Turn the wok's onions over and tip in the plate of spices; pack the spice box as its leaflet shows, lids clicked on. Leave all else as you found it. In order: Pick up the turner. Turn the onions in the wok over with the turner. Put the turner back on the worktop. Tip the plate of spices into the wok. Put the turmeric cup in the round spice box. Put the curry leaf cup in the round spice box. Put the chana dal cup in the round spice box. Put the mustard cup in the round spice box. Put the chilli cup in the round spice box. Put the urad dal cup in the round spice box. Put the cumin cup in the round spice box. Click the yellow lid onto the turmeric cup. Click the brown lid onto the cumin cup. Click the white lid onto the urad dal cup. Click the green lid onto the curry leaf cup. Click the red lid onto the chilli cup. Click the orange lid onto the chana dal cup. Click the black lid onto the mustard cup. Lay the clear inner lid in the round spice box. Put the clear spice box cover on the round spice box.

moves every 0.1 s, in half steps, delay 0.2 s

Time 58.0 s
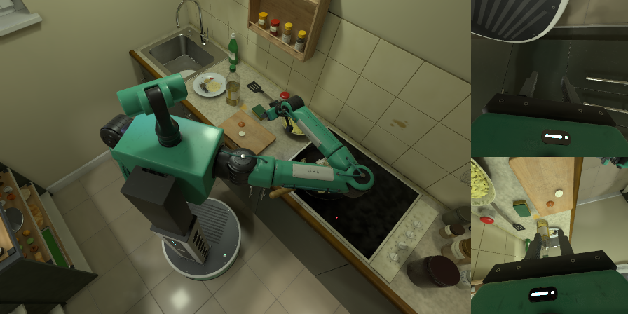C560 R536729446461578548423500437034e607693341 L421910420572561532458503590050e381791368

B488560500
B488563500
B487564500
B487562500
B488558501
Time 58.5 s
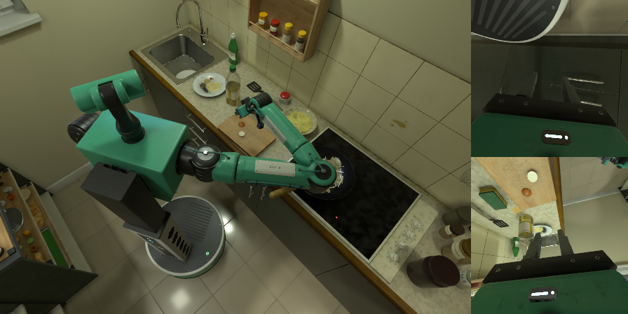C560 R504729449461579548423500437034e577693344 L389910423573561532457503590050e351791371

B490552501
B492543500
B493533500
B495521500
B498509500
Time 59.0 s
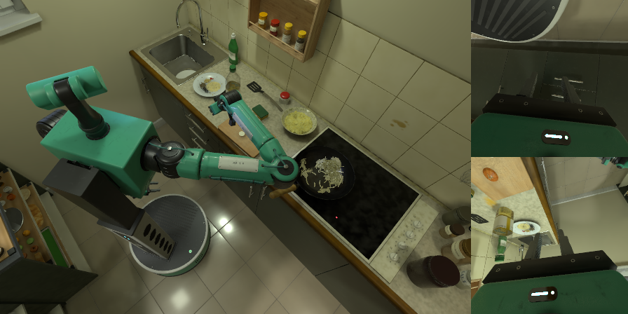C560 R475729452461579548423500437034e547693347 L360910426573560532457503590050e321791373

hold
hold
hold
hold
hold
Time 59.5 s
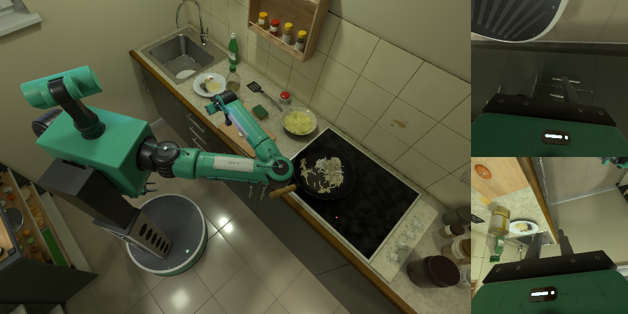C560 R472729452461579548423500437034e541693347 L357910426572561532457503590050e316791374

hold
hold
R493506511501502496500
R483516527505504489500
R472532549507506481500
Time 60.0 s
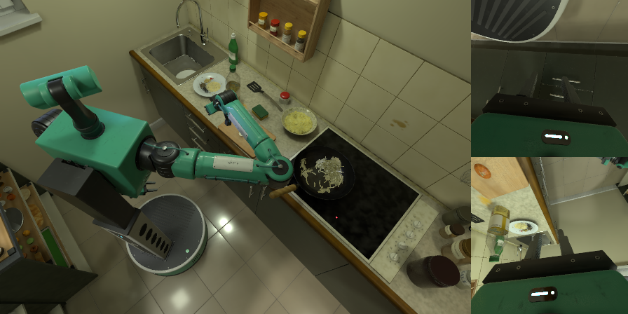C560 R472729453461579548423500437034e541693347 L357910426573561532457503590050e316791374

R465544568510508474500
R462550579511510470500
R461550583512510468500
R459550583510510465500
R458550580510510465500e458528640
